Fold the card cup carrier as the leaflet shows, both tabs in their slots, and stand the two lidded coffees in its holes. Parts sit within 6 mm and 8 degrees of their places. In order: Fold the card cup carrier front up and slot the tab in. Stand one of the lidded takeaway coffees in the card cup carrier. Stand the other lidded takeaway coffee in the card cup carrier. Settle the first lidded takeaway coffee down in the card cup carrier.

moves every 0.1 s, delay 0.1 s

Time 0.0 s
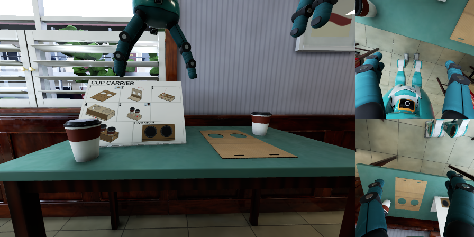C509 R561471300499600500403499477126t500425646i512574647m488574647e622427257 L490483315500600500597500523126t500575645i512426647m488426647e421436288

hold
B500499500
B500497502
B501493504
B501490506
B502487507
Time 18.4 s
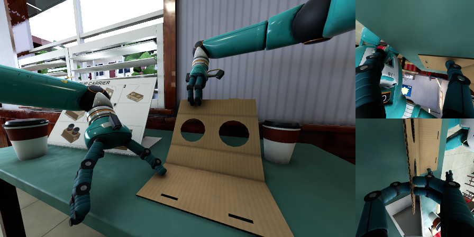C509 R513502347485591462467459415000t500488627i512503628m488503628e578453320 L479536300558564449558512581126t500575645i512426647m488426647e392483279

R495497488517500493500t500512493
R494498486517500494500
R493499485517500494500
R493500484517500493500e499483495
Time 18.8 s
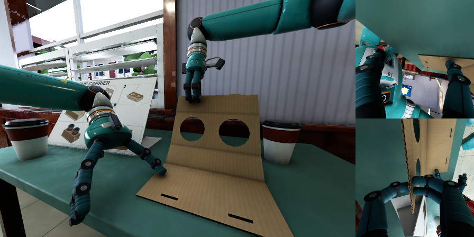C509 R511500342494599486464485408000t500487628i512503628m488503629e581447317 L479536300558564449558512581126t500575645i512426647m488426647e392483279

R492500483517500492500
R492500483517500493500
R492500482516500494500
R492501481513500495500
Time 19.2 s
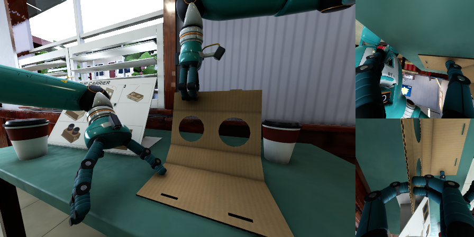C509 R509499335504599512464512408000t500487628i512503628m488503629e579440316 L479535300558564449558512581126t500575645i512426647m488426647e392483279

R491503480509500496500
R490504478507500497500
R489507475
R487510472
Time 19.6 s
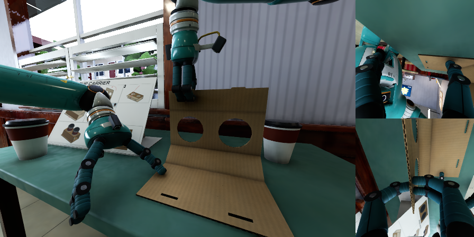C509 R506499327509597524465525410000t500487628i512503628m488503629e575438316 L479535300558564449558512581126t500575645i512426647m488426647e392483279

R487513472498500500500e482498503
R489514474497500501500
R493510484
R496505495
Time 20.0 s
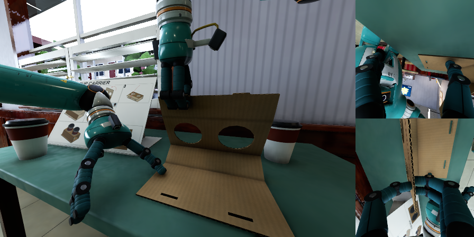C509 R501503315509597524465526410000t500487628i512503629m488503630e568437318 L479535300558564449558512581126t500575645i512426647m488426647e392483279

hold
Rt500513492i500490494m500489492
R498501499498500500500t500510494i500492495m500491494 Lt500496502
R495499489495500501500t500503498i500497498m500497498
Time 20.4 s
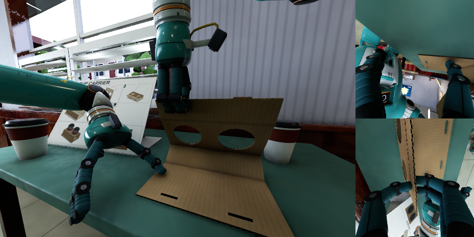C509 R501504313509597523465525410000t500487628i512504630m488504630e567437318 L479535300558564449558512581126t500575645i512426647m488426647e391483279

R492496478492499503500t500499500i500501500m500501500
R492497477489499504500t500498500i500502500m500502500 Lt500496502
R493500480486500505500t500497499i500503499m500503499
R494502484485500505500t500497499i500504499m500504499
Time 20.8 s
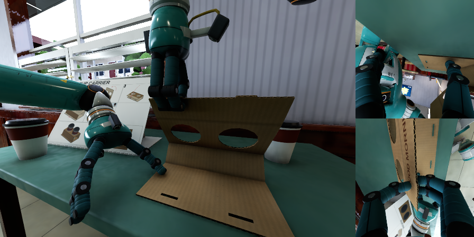C509 R498503306505599514465515407004t500484629i512506631m488505631e566438318 L479535300558564449558512581126t500575646i512426647m488426647e392483279

R494502485484500506500t500490500i500515499m500515499
R495504486484500506500t500490501i500515499m500518499
R495506487484500506500t500490502i500514500m500514500e509512502 Lt500496501
R495507488485500505500i500505500m500505500e508514503
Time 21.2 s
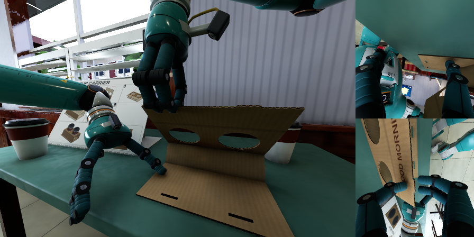C509 R495504298495599489465488407028t500474629i512519630m488520630e571444320 L479535300558564449558512581126t500575646i512426647m488426647e392483279

R496508489485500505500i500501501e509516503 Lt500497501
R496510490484500506500
R497511492484500506500t500497499i500497501m500497501
R498516494485500505500t500507499i500495500m500496500
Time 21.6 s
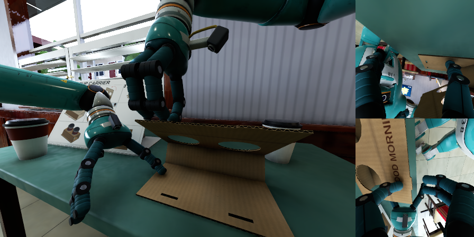C509 R493507293488594469467467412036t500469631i512522630m488522630e574450321 L479535300558564449558512581126t500575646i512426647m488426647e392483279

R499521497487500505500t500508499i500495500m500495500 Lt500497501
R502521505490500504500t500509500i500495500m500495500
R506517515492500503500t500509500i500499500m500498500
R508513521494500502500t500503499i500497499m500497499
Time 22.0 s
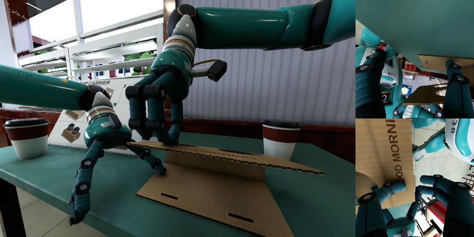C509 R493515293481585451470448420022t500478629i512516631m488517631e579462321 L479535300558564449558512581126t500575645i512426647m488426647e392483279

R508511523495500501500t500506497i500492497m500493497
R508510523496500501500t500510494i500487494m500488494
R508510522i500489495m500489495e504506499
R507511518499500500500t500506498i500495498m500494498e504504499
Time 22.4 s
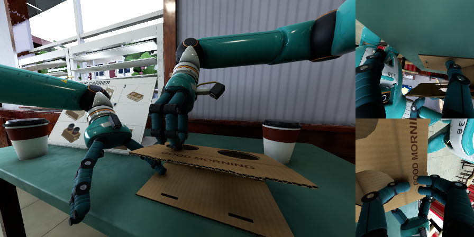C509 R497519302479581445472441424004t500487625i512508627m488509627e582466321 L479535300558564449558512581126t500575645i512426647m488426647e392483279

R505511513t500495505i500508504m500507504e500503500
R502508507t500492508m500509505
Rt500490509
Rt500495505i500504502
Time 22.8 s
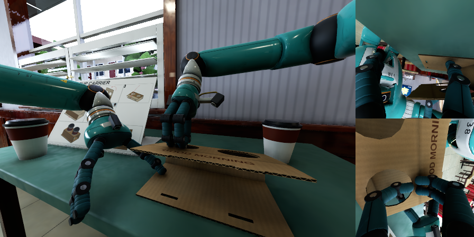C509 R498522307479581445472441424006t500488627i512510629m488510628e582467321 L479535300558564449558512580126t500575645i512426647m488426647e392483279

R500500500t500499500i500503502m500503502
R500500500t500502498
R498501494501500500500m500502502 Lt500496502
R495502488502500499500
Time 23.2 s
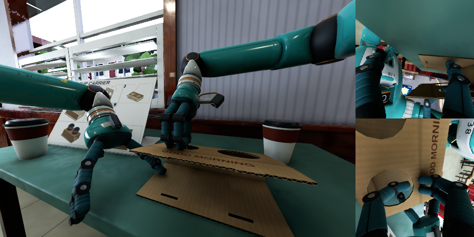C509 R498522306479581445471441424014t500484630i512514631m488514630e582467321 L479535300558564449558512580126t500575645i512426647m488426647e392483279

R493504484502500499500
R493506483
R496508488498500501500i500499500
R498509493495500502500 Lt500497501
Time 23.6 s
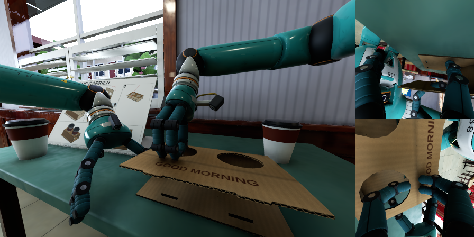C509 R496524300480582447471443423014t500484629i512515631m488515631e581468321 L479535300558564449558512581126t500575646i512426647m488426647e392483279

R498510496494500502500
R498510496494500502500m500500499
R498509496493500503500t500501500i500500499
R498508496494500502500m500499499 Lt500497501
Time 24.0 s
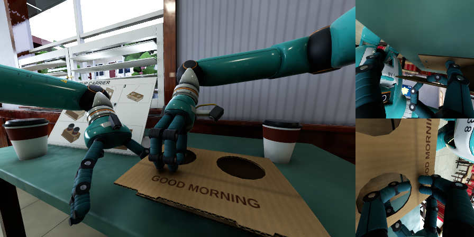C509 R495528297477575439474434429013t500484629i512514631m488515631e581474321 L479535300558564449558512581126t500575646i512426647m488426647e392483279

R499505497501500500500
R499502498508500497500e498490501
R499501498511500496500 Lt500498501
R499501497511500496500t500501500i500500501
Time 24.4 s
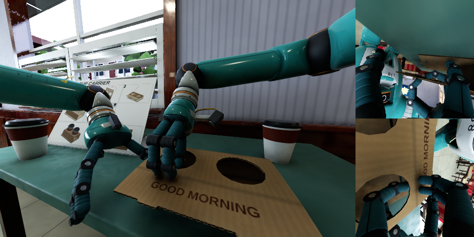C509 R494530296479580444472441425013t500484630i512514630m488514630e580472321 L479536300558564449558512580126t500575645i512426647m488426647e392483279

R499500498513500495500m500500501
R499500499516500494500e488479503
R499500499518500494500t500503498
R500500500518500494500t500504497
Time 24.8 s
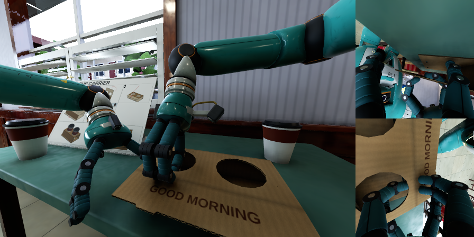C509 R494530295486592464468461414016t500481632i512514630m488514630e575464322 L479535300558563449558512580126t500575646i512426647m488426647e392483279

R500499501517500493500t500506496
R500500501518500493500t500507495i500500501
R500500501518500494500t500507495
R500500501518500494500t500505496m500499500e472482500
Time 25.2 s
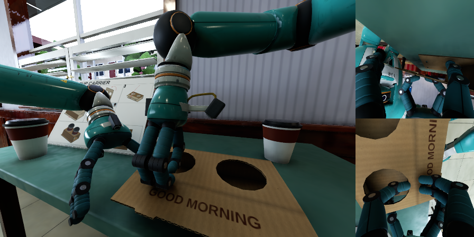C509 R495530296495599486465485407014t500484630i512515631m488515631e569459323 L479535300558563449558512580126t500575646i512426647m488426647e392483279

R500501501517500493500i500499500
R500501502517500493500t500504497
R501501503518500494500
R501501504518500494500
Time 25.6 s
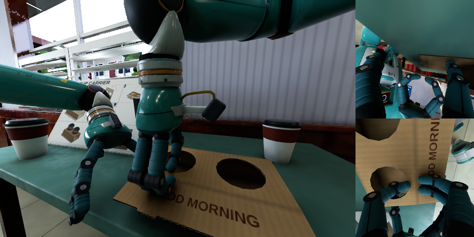C509 R495530297505599512465512407013t500484631i512514630m488514630e557452323 L479535300558563449558512580126t500575645i512426647m488426647e392483279

R501501504518500493500
R500500504518500493500t500506494i500501503
R500501503518499494500m500502502
R501503503517499494500t500498501i500501502
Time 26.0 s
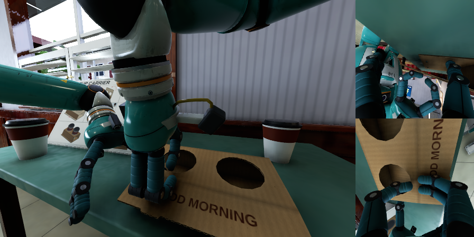C509 R495530299514592537468540414009t500488627i512514631m488514631e542449322 L479535300558564449558512580126t500576645i512426647m488426647e392483280

R501503503516500494500t500496503i500501501
R501503503515500495500m500500499e464501487
R500502502510500497500 Lt500498500
Ri500500499
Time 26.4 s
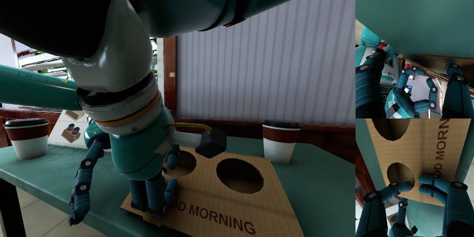C509 R496531300521579558472561426013t500485629i512515632m488514631e525449316 L479536300558564449558512580126t500576645i512426647m488426647e392483280

hold
hold
R502500501492500502500
R503500502485501505500 Lt500497502
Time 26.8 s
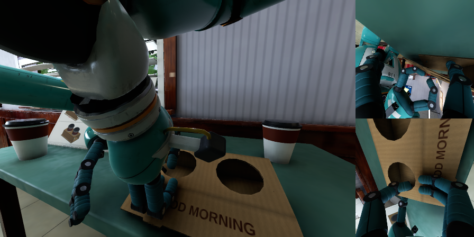C509 R496531300520581554471558424013t500485629i512514631m488514630e528448317 L479536300558563449558512580126t500576644i512426647m488426647e392484280

R502500502483501506500 Lt500496502
R501500502483500506500i500500499 Lt500496502
R501501502482500506500 Lt500496502
R500501502482500506500i500501500 Lt500495502
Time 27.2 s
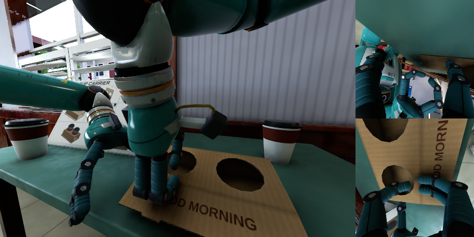C509 R497531300512594531466533412012t500485629i512514630m488514630e546449322 L479536300558564449558512580126t500576645i512426647m488426647e392483279

R500501501483500506500m500500501
R500502501483500507500 Lt500495502
R501503501483500507500
R501502501483500506500m500501501
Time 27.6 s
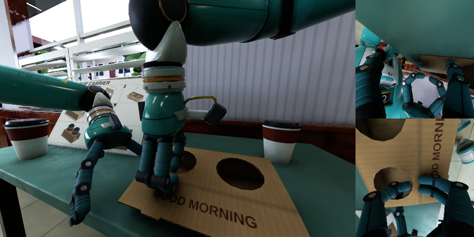C509 R496532300503600509464509407012t500485629i512514630m488514630e558452323 L479536300558564449558512581126t500575645i512426647m488426647e392483279

R500502501483500506500
R500502501482500506500 Lt500495502
R500501500482500506500
R500500499483500506500
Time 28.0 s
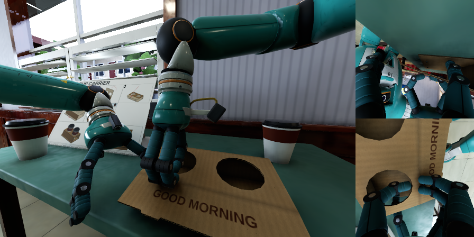C509 R496532299493598479465478409013t500485629i512515630m488514630e572460323 L479536300558564449558512581126t500575646i512426647m488426647e392483279

R499500498483500506500m500502501
R499499497483500506500e513513498 Lt500494502
R498498495482500507500m500502502
R497498493483500506500
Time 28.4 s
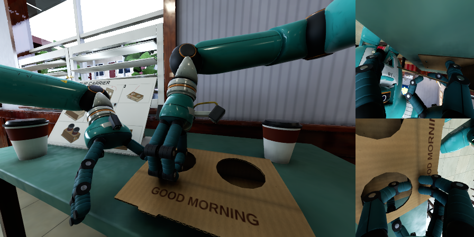C509 R495531298484590458468455416013t500485629i512515630m488514630e577464322 L479535300558564449558512581126t500575646i512426647m488426647e392483279

R497498492484500506500
R496498491485500506500
R497500493488500504500
R498502494492500502500
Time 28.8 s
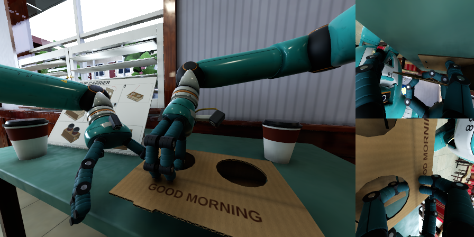C509 R494529293476574438474433430014t500484630i512515630m488515632e580473321 L479535300558564449558512581126t500574646i512426647m488426647e392483279

R499501497496500501500t500501500 Lt500494503
Rm500499500
Rm500499499
hold
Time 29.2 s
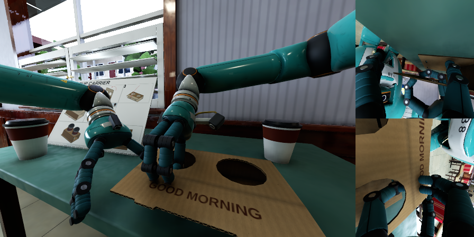C509 R493529292475572435475431433013t500485630i512515630m488515632e580474321 L479535300558564449558512581126t500574646i512426647m488426647e392483279

Lt500494502
hold
R500502501 Lt500495501
hold
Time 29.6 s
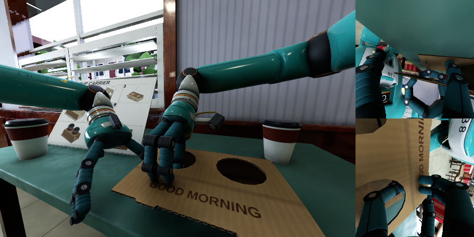C509 R494529292475572435474431433013t500485630i512515630m488515631e580474321 L479535300558564449558512581126t500574646i512426647m488426647e392483279

Lt500496501
hold
Rm500499500
hold
R500501501502500499500 Lt500495502
R500501502507500498500m500499499e498489501
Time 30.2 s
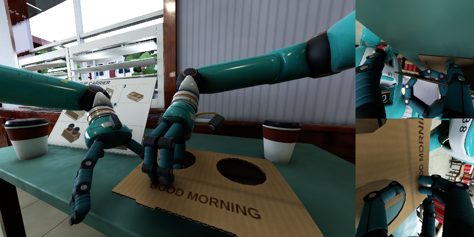C509 R494530293476573436474432432013t500485630i512515630m488515631e580474321 L479535300558564449558512581126t500575645i512426647m488426647e392483279

R499500503511500496500
R499500503512500495500
R499500503513500495500 Lt500494503
R500500502515500495500t500501499
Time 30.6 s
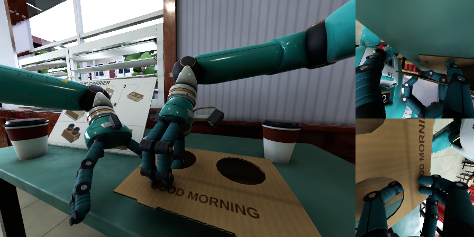C509 R494530294480583448470444423014t500484630i512515630m488515630e578469322 L479535300558564449558512581126t500575645i512426647m488426647e392483280

R500500501517500494500i500499500
R500500501518500493500t500502498i500499501m500498501e482476502
R500500502518500493500t500503497
R500499502518500494500t500505496 Lt500495502
